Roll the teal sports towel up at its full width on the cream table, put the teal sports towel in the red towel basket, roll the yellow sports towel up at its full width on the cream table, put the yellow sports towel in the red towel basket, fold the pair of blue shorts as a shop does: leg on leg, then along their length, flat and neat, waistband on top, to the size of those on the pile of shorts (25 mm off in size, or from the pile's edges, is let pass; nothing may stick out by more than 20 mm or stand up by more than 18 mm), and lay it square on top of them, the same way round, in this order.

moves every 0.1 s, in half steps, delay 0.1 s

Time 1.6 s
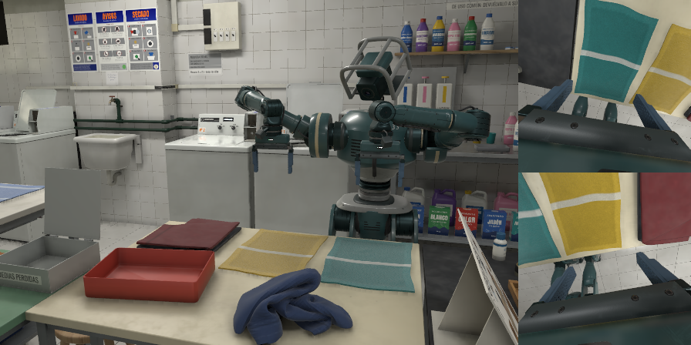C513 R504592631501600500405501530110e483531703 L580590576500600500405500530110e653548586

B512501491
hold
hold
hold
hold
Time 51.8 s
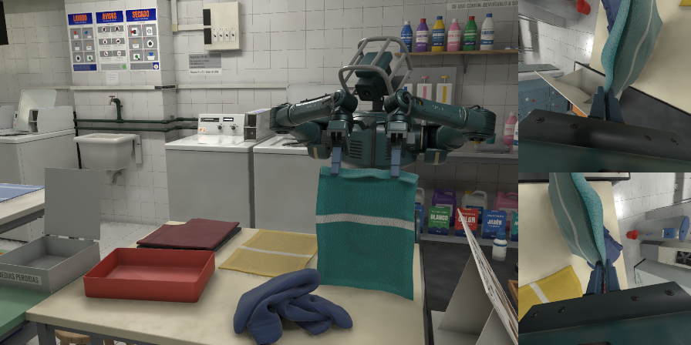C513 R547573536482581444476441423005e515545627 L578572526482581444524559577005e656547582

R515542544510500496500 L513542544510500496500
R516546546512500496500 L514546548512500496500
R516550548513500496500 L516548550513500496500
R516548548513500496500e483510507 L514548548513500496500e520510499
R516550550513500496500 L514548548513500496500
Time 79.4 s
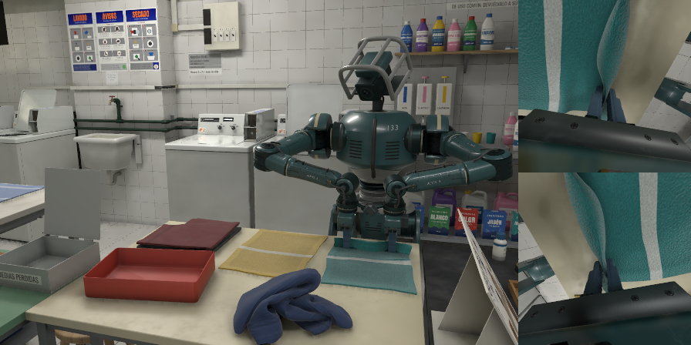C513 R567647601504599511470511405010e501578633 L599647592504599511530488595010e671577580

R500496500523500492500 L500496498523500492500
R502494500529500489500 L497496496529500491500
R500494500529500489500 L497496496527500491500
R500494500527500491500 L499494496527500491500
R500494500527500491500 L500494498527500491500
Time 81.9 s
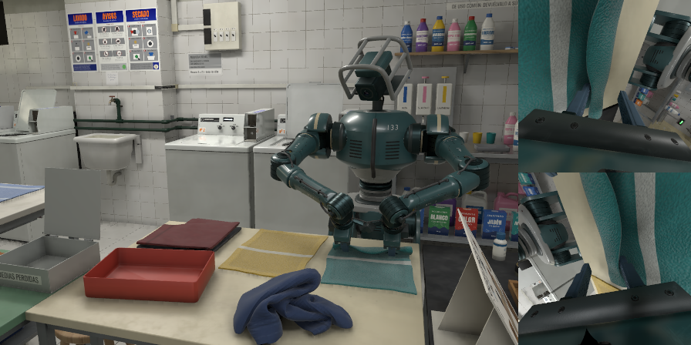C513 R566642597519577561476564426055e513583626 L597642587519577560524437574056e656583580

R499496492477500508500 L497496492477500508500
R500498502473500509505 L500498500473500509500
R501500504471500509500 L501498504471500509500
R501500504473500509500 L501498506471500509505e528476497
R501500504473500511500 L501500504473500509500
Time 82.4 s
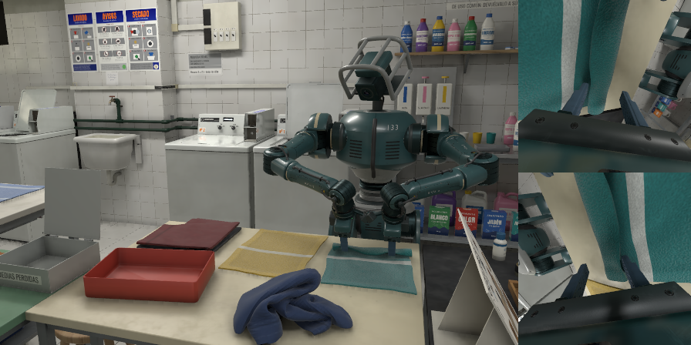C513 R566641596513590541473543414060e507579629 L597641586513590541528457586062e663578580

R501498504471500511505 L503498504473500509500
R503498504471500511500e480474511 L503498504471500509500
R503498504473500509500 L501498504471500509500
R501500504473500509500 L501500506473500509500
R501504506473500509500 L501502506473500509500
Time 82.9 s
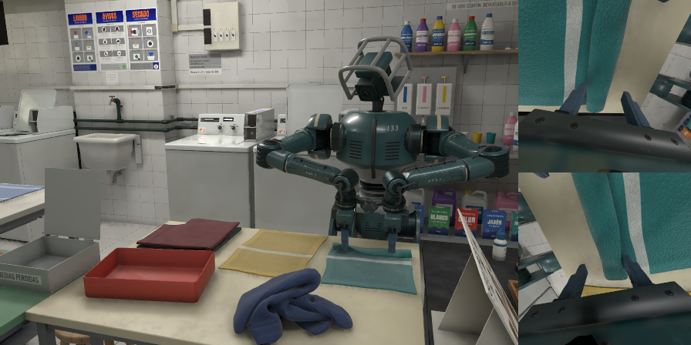C513 R566641597506598519470520407065e502574631 L598641587506598519530480593063e669574580

R501506508473500511500 L503506506473500509500
R501506506473500511497 L503506506473500509500e514490502
R503504506473500509500 L501504506473500509500
R501504506473500509500 L501504506473500509500
R501504506473500511500 L503504506473500509500
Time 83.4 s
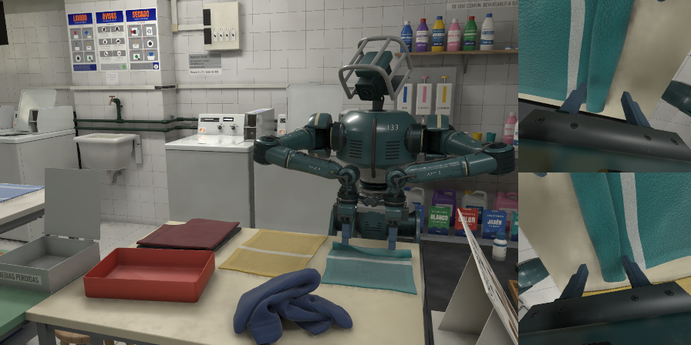C513 R567642598498600494470494405062e500572633 L598642588498600494530506595063e672572580

R501504504473500511500 L503502506473500509497
R501504506473500511500 L503502506473500509500
R501504506475500510497 L501502506475500508500
R501502504485500507500 L501502504483500505500e490500500
R500500502494500501500
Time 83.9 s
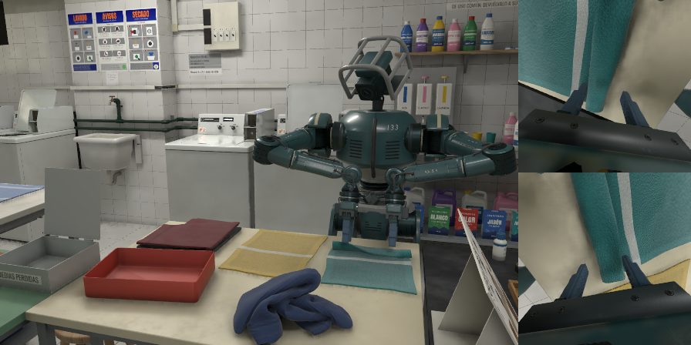C513 R567643600490594469471467410059e501572633 L598642590490594469528533590060e672573580

hold
R500500500500500500500 L500500500
hold
hold
hold
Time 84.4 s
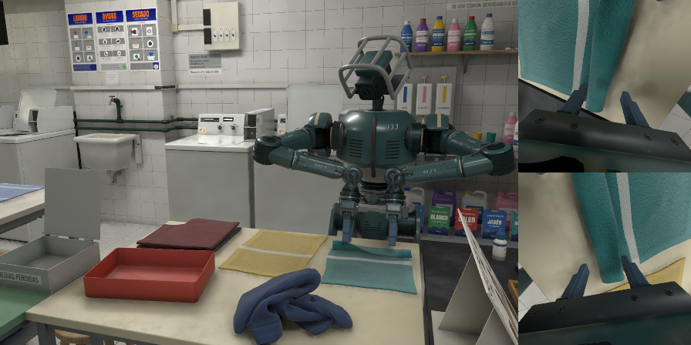C513 R567643600490594467471466411059e501572633 L599642590490594467528534590060e672572580

R500504500500500500495 L500504498500500500494
R500510498500500500489 L500508498500500500488
R500512498 L500512498
R500512498500498500483 L498512498500500500493
R500512498 L498512498
R498512498500500500473 L498510498500500500490
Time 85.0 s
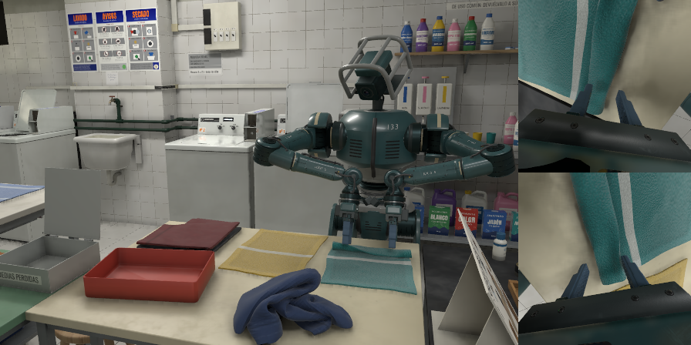C513 R567645600490594467472466410059e501573633 L598644589490594467528534590042e672573580

R500508500 L500508498502500500500
R500506502502500500479 L500504502502500500489
R503504504 L503504504502500500500
R501504504504500499490 L501504504502500500492
R500504502504500499500 L500504502504500499500
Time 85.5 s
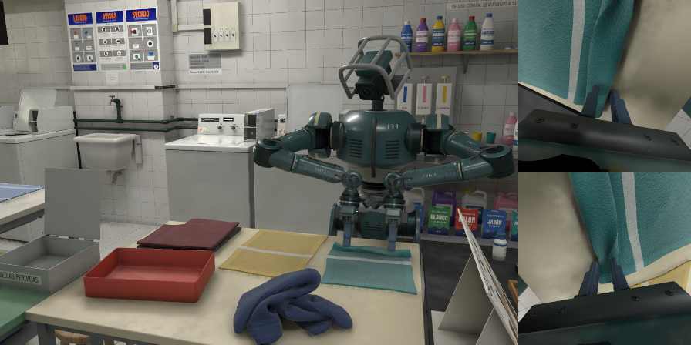C513 R567647600490594468472467410018e501574633 L598646590490594468529533590018e672575580

R500504500504500497494 L500504502504500499494
R500504502504500497500 L500504500506500499500
R500504502504500499500
R500502500504500499500 L500502500
hold
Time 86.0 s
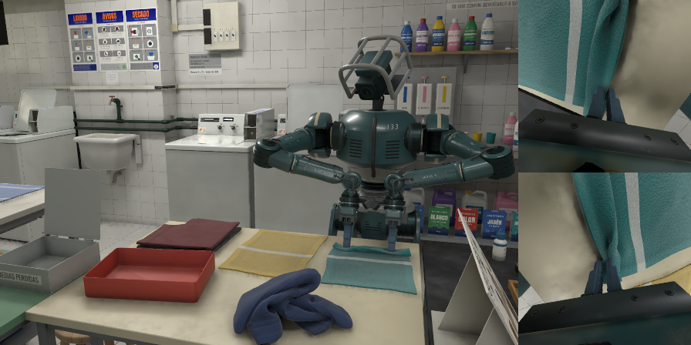C513 R567648600491595471471470409008e501574633 L598647590491595472529530591008e672575580

hold
R500502500500500500495 L500500500502500498495
hold
L500502500500500500500
hold
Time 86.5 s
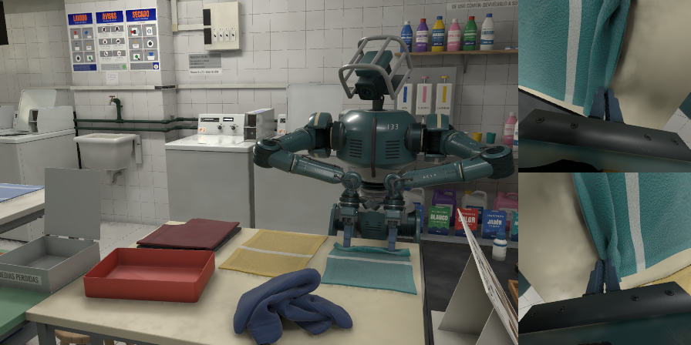C513 R567648600491596472471471409003e501574633 L598647590491596473529529591004e671575580

hold
hold
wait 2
R498502500500500500510
R498500500498502500511
hold
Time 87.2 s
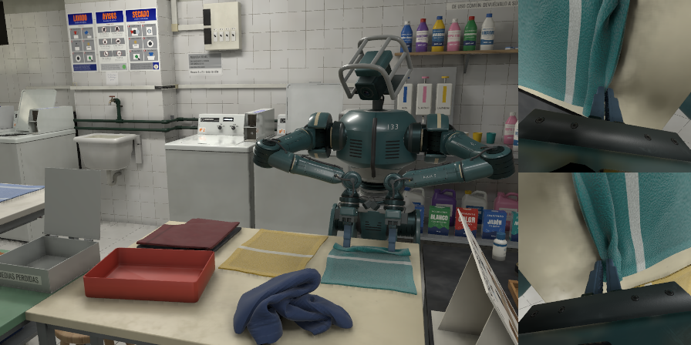C513 R567647600491595471471470409014e501574633 L598647590491596472529529591004e672575580

R500496500498500502505
R500490500498500502500
R500484500496500501505
R500482500496500501500
R500482502494500503504
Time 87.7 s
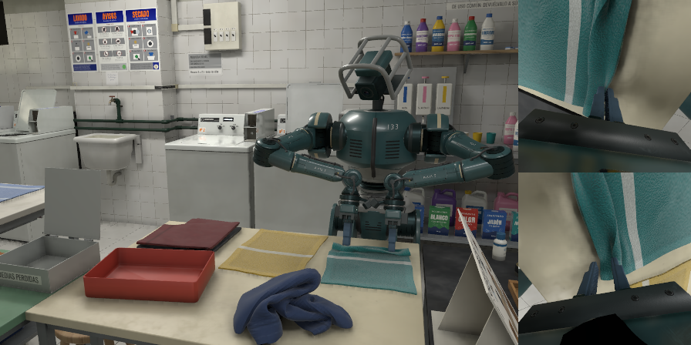C513 R567645600490595469471468410024e501573633 L598647590491596472529529591004e672575580

R503490504
R506498509496500501504
R506504511496500501500
R504506513494500501500
R501510508
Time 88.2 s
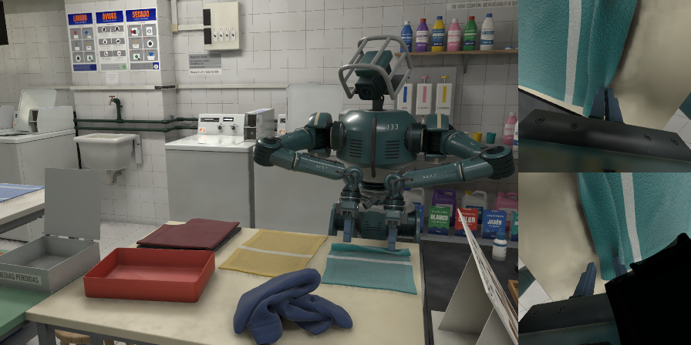C513 R568644602489593466471464411032e501573632 L598647590491596472529529591004e672575580

R499514504
R500516500
R500514500
hold
hold
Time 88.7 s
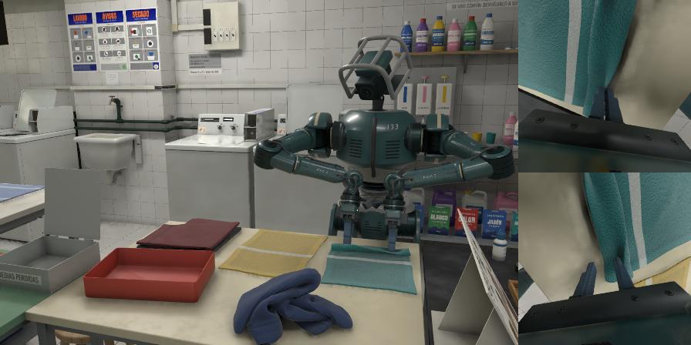C513 R568647603489593464471463412032e501575632 L598647590491596472529529591004e672575580

hold
R500502500
hold
R500502498
R500502498
hold
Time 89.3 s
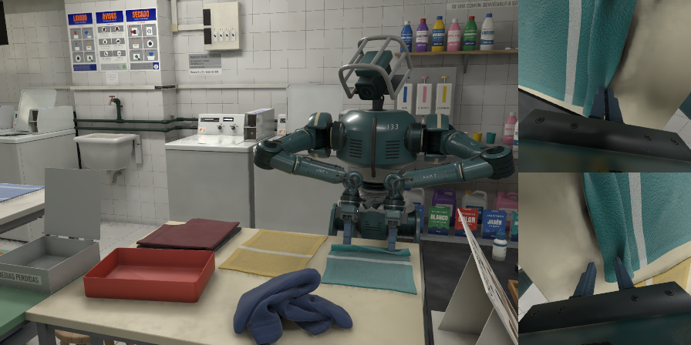C513 R568647603489593464471463412032e501576632 L598647590491596472529529591004e672575580

R500504500
hold
R500502500500500502500
hold
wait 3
R499504496508500497497
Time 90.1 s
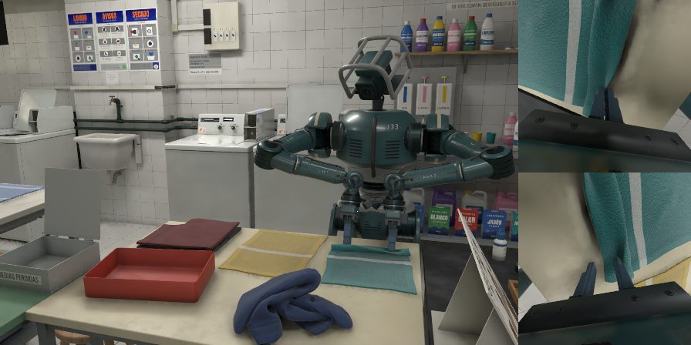C513 R568647603488593465472463412032e502576632 L598647590491596472529529591004e672575580

R497506492515500493493
R496506488517500493500
R498502490515500493495
R499502492510500496500
R499502494502500498496
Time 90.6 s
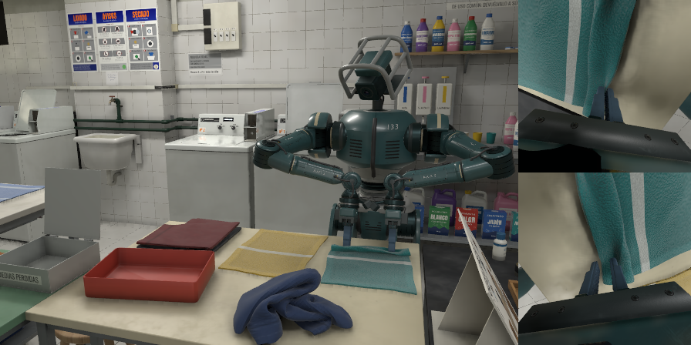C513 R567648601492597476470475408020e500575633 L598647590491596472529529591004e672575580

R499502496498500500500
R500502498498500500495
R500500498496500503500
R500502498496500501497
R500502498496500501500
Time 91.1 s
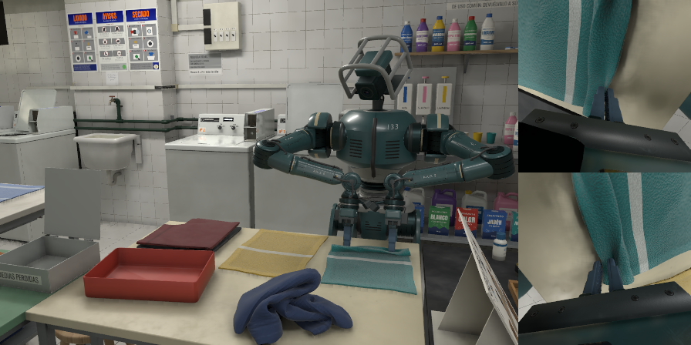C513 R567648600492596474471473408010e500575633 L598647590491596472529529591004e672575580

R498502498496500501497
hold
hold
hold
hold
R500502500
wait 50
R500500502502500502500 L502500500502500500500
R500496502504500501500 L502498500504500499500
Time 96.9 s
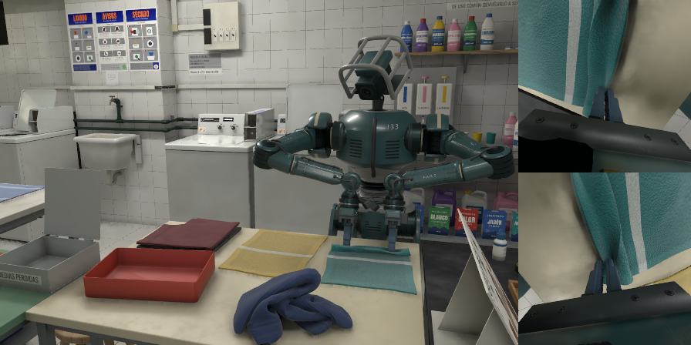C513 R567648600492596472471471409007e500575633 L598647590491596472529529591004e672575580

R500494502504500499500 L502496500506500497500
R501494504504500499500 L500496502506502497500
R504494513508500499500 L504496513508502497500
R508494523510500496495 L508494523510500498500
R511494529512500496500 L509494529512500496500
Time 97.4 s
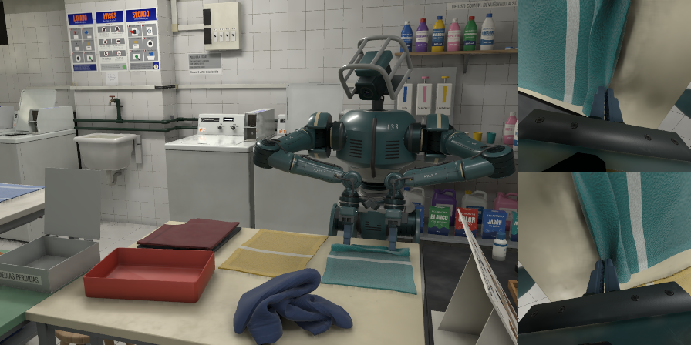C513 R568647602492597477470476408005e500575633 L599646592493597478530523592004e673574580

R509496527513500496500 L509494527512500496500
R507492515517500493500 L505494515515500495500
R502490502521500492500 L500490502521500494500
R499488494523500492500 L497488494523500492500
R499486494523500492500 L497486494523500492500
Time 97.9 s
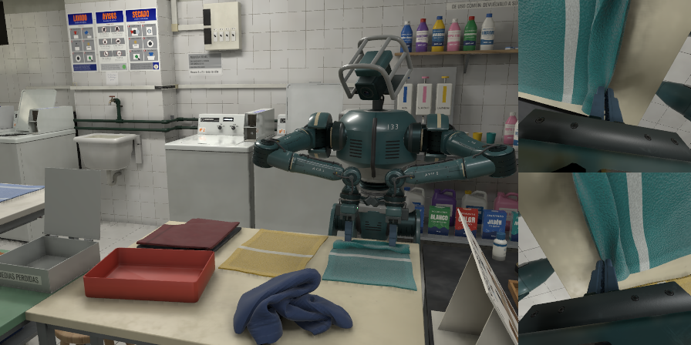C513 R569645606497600492470491405003e500574634 L600644596497600492531508595004e673573580

R497486494523500490500 L499486494523500492500
R499486492523500490500 L499488492523500494500
R496490490525500492500 L496492488525500492500
R496492487527500491500 L496494487529500491500
R495494485529500489500 L495494485531500491500
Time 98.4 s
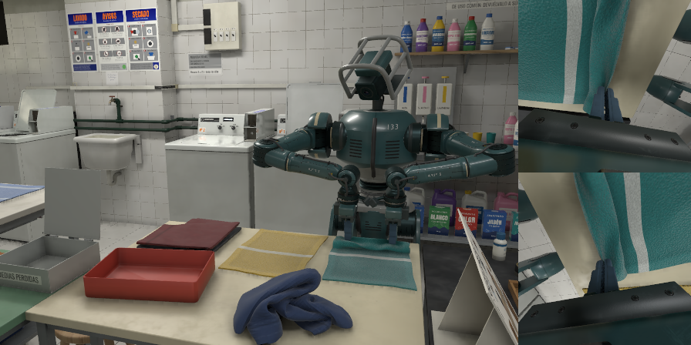C513 R569642604503599511470511405002e500575633 L600641594503599511531489594004e672573580

R495494483529500489500 L495494485529500491500
R495494483529500491500 L495494485529500491500e473504496
R495494483529500491500e522508484 L495496483529500491500
R493500481531500489500e531512479 L494500479529500489500
R490504477531500489500e533514480 L494504477531500489500
